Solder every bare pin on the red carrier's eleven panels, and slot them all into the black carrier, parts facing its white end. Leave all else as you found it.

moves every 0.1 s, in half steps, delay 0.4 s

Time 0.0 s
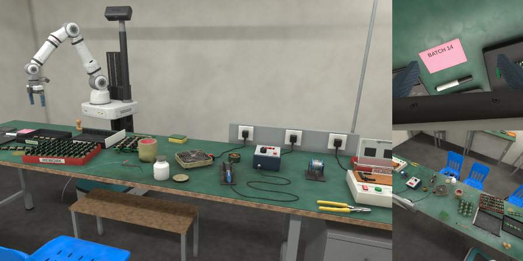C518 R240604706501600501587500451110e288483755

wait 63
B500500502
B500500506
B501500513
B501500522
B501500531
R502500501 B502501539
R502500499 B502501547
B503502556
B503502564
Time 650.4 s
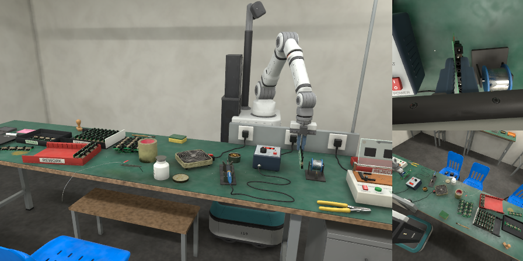C518 R624623558500600500596500471008e617502626

hold
hold
hold
hold
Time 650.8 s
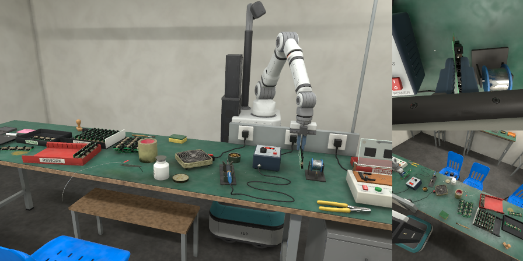C518 R624623558500600500596500471008e617502626

hold
hold
hold
hold
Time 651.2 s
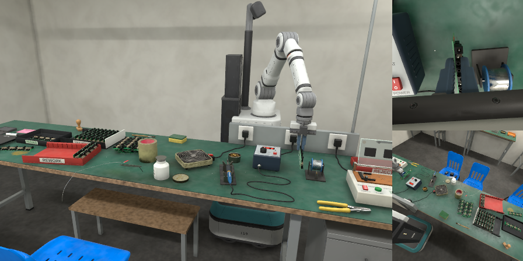C518 R624623558500600500596500471008e617502626

hold
hold
R502506501503500511500
R504510499508500525500
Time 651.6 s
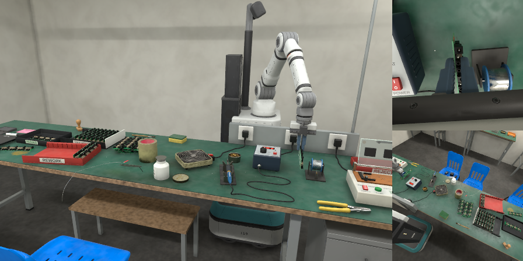C518 R624623558500600500596500471008e617502626

R507514498510500532500
R507514498510500532500
R504512499510500532500
R505510497509500534500
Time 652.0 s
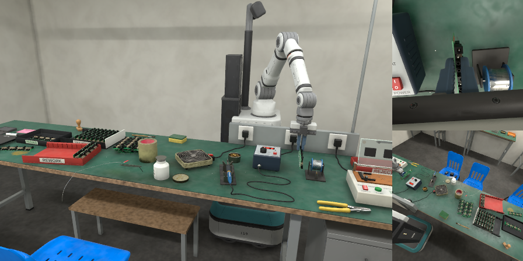C518 R624624558497600501596503471008e618503626

R507512498509500534500
R507512498510500532500
R506512500510500532500
R507516498510502532500
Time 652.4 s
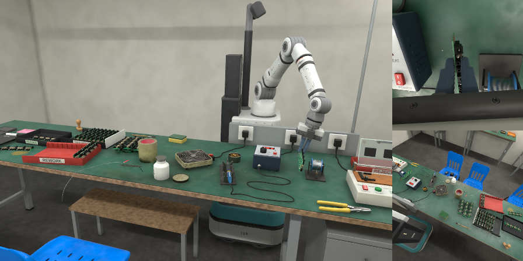C518 R625627557474596508592527472008e626509621

R513528497510500532500
R516538496510500530500
R513536497506500522500
R507530498503500511500
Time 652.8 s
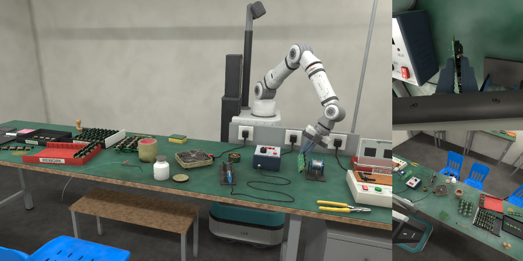C518 R627629557452586515583550474008e634518616

R502522499
R502518499
R502510501500500500500
R500502500500500500516
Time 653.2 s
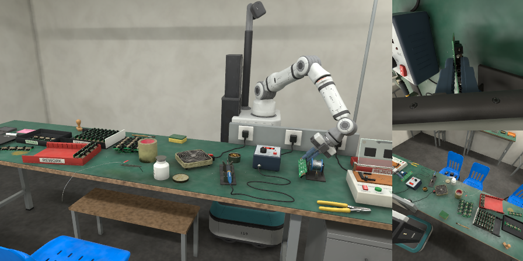C518 R630636556435573520570568478008e643532610

R500500500
hold
hold
R502496499
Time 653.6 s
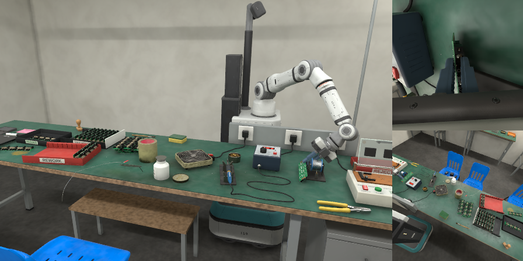C518 R630640556434572520569569478008e644536609

R516480494
R529460491499500498500
R522444494495500486500
R505436497493500473500
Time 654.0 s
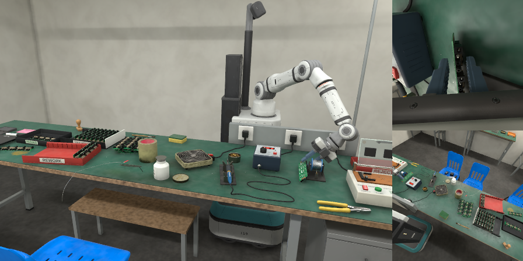C518 R630640556434572520569569478024e644536609

R489432501489500466500
R479434500487498465500
R454446494488496468500
R427462486488494470512
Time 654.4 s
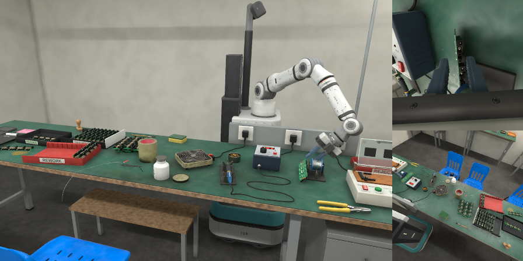C518 R634633554437575519572566478024e644531611

R405480482490492476500
R398492480490490485500
R394500477491490487500
R392502477489490487500
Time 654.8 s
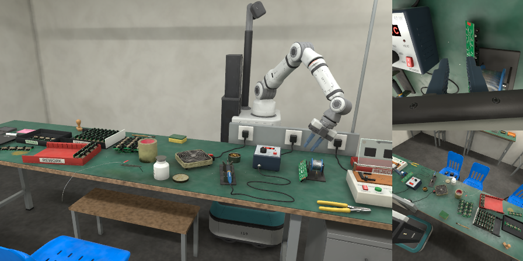C518 R629619554457590512586544474024e633513620

R392500478489490489500
R394500479491490489500
R394500477491490489500
R392500477489490487500
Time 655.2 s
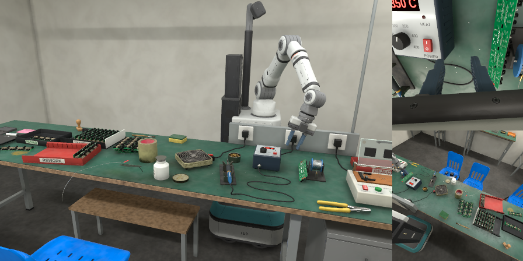C518 R608617549470595503593529478036e618506623

R392502478489492487500
R394506479491492489500
R396516478490490491500
R398526480492490490500
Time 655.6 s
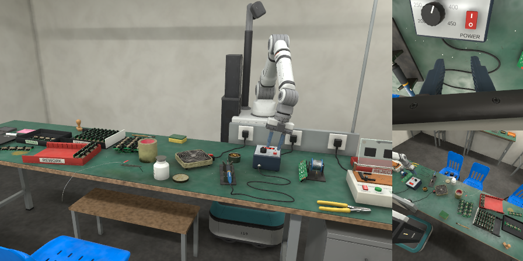C518 R586617544480598494597519483036e604505623

R398534480492492490500
R403540482492494492500
R421538484493496494500
R439530487495496496500
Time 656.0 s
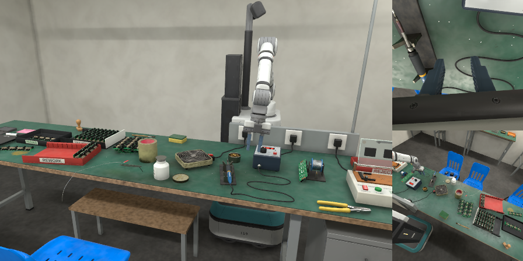C518 R563619539490598486599509488036e590510622

R467516493
R488504499
hold
R502500501500500500500
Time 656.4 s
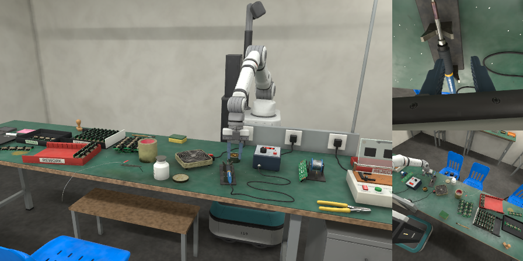C518 R543627535498598481600501493036e576520619

hold
hold
hold
hold
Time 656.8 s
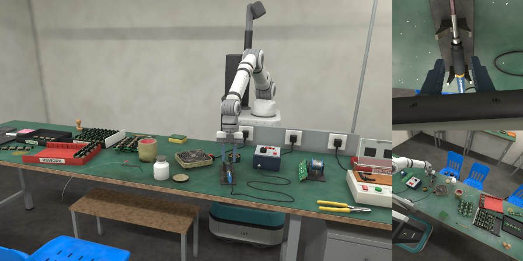C518 R539629534499598479600500494036e574523618

hold
hold
hold
hold
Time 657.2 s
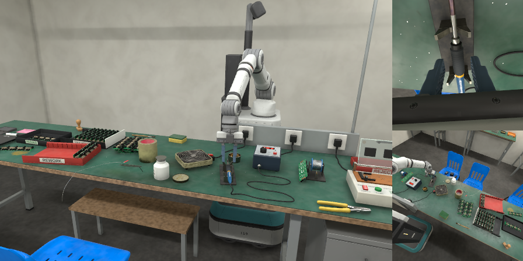C518 R539629534499598479600500494036e574523618

hold
hold
hold
hold
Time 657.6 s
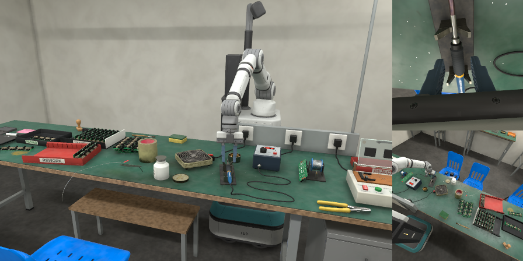C518 R539629534499598479600500494036e574523618

hold
hold
hold
hold
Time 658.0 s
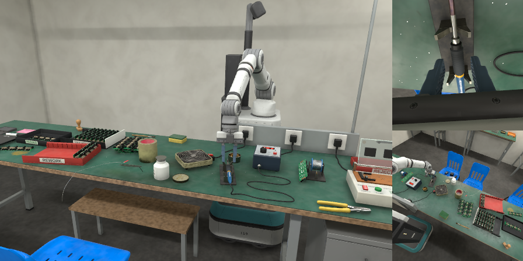C518 R539629534499598479600500494036e574523618

hold
hold
hold
hold
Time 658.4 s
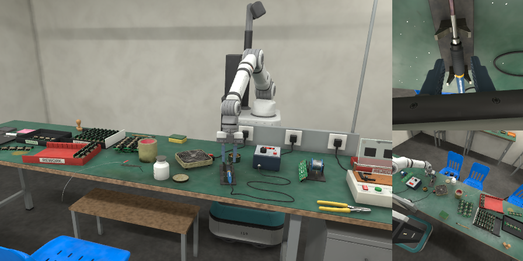C518 R539629534499598479600500494036e574523618

hold
hold
hold
hold
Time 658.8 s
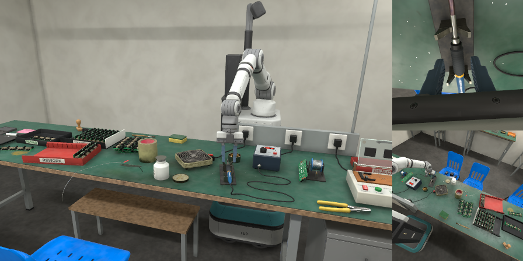C518 R539629534499598479600500494036e574523618

R499518496
R498538491
R498546491
R500540492
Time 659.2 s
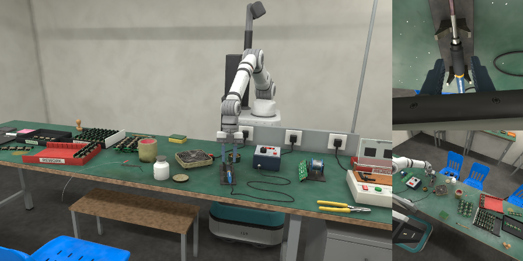C518 R539629534499598479600500494036e574523618

R500534492
R500532492
R501518496
hold
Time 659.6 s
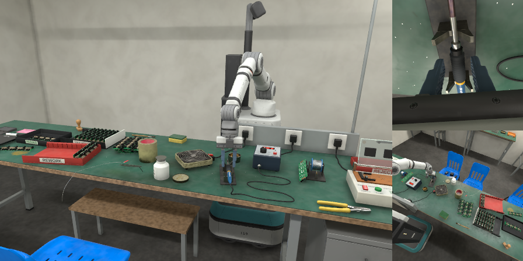C518 R539636533499598480600500494036e573527616

hold
R500500500500500500464
hold
hold
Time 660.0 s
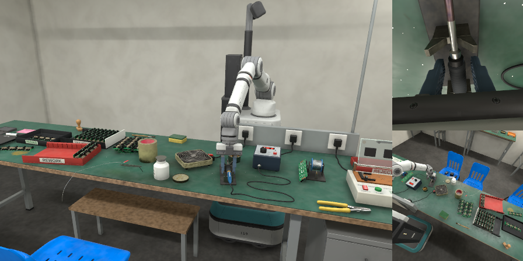C518 R539642532499598480600500494036e572532613

hold
hold
hold
hold
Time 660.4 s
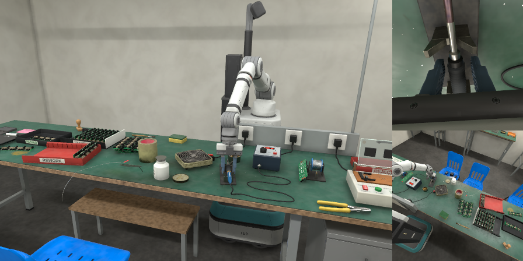C518 R539642532499598479600500494036e572532613

hold
hold
hold
hold
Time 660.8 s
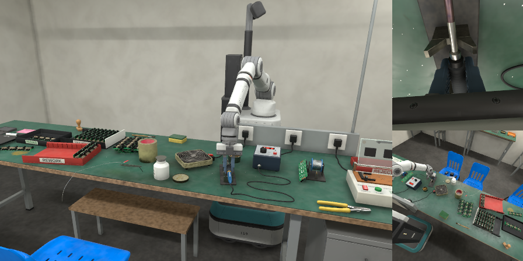C518 R539642532499598479600500494019e572532613

hold
hold
hold
hold
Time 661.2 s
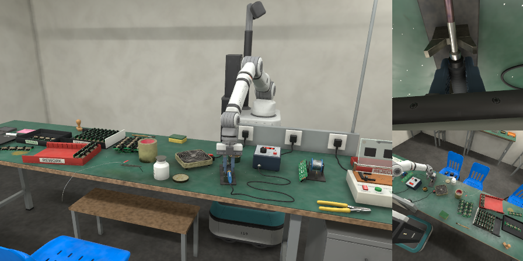C518 R539642532499598479600500494019e572532613

hold
hold
hold
hold
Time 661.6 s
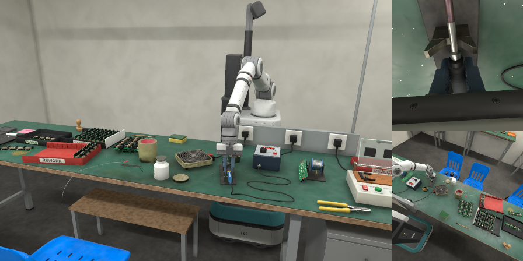C518 R539642532499598479600500494019e572532613

hold
hold
hold
hold
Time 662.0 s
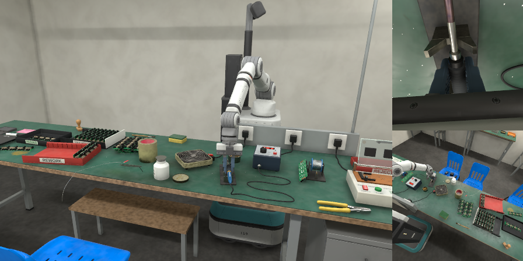C518 R539642532499598479600500494019e572532613

hold
hold
hold
hold
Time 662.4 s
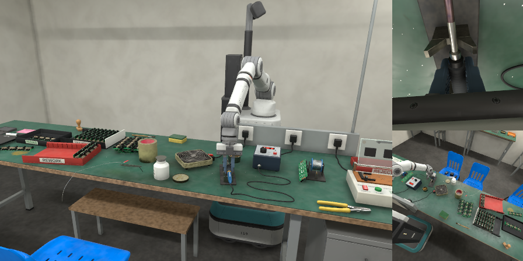C518 R539642532499598479600500494019e572532613

R500472500
R502444501
R519428497
R541432493500504500500
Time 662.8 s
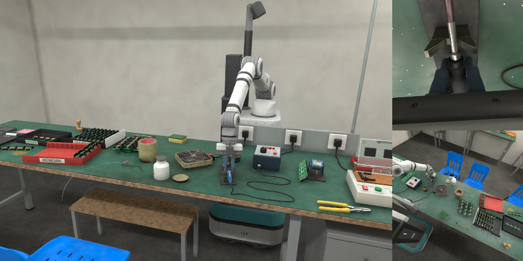C518 R539642532499598479600500494019e572532613

R568444486500508500500
R590456481500510500500
R605470481500512500500
R609480487501512498500
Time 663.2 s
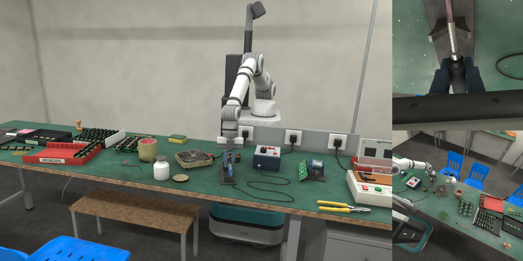C518 R540633532499598479600500494019e574526616

R608488492499512498500
R609496497498512499500
R611500497500512500500
R613504498501512498500
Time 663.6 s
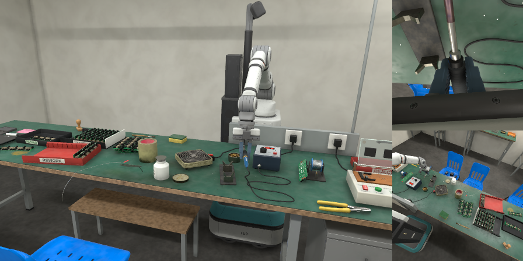C518 R558623528497598480599500487019e585518617

R608512501501510498500
R600524505500510500500
R573554514
R542582522500504500500
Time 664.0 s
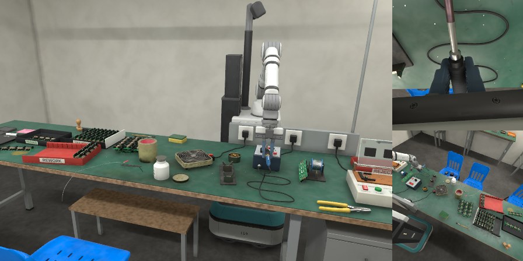C518 R581622528495598479598500478019e597514617

R517584521
R508568517
R503538511
hold
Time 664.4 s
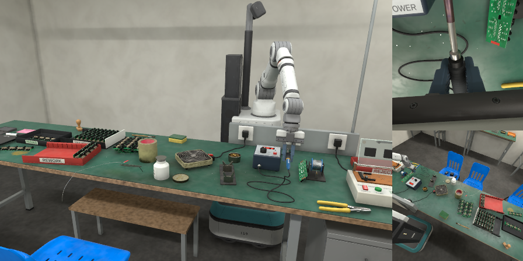C518 R602628529493598480596501471019e608515615

hold
hold
hold
hold
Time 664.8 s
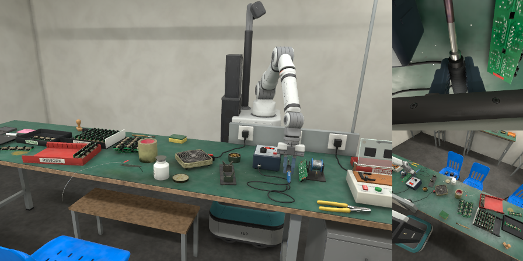C518 R604642533494598480595500470019e609520611

hold
hold
hold
hold
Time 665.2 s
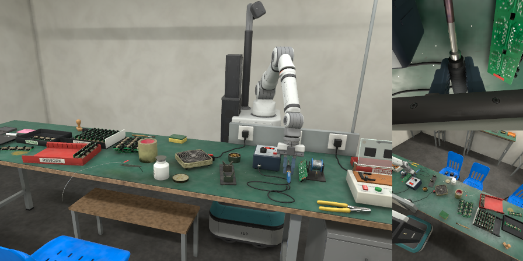C518 R604642533494598480595500470019e609520611

hold
hold
hold
hold
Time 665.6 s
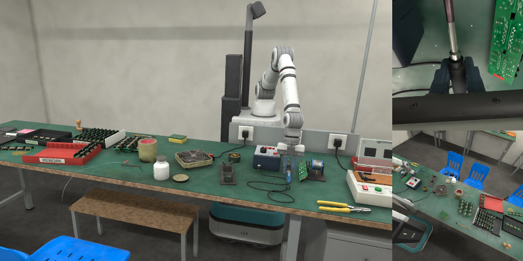C518 R604642533494598480595500470019e609520611

hold
hold
hold
hold
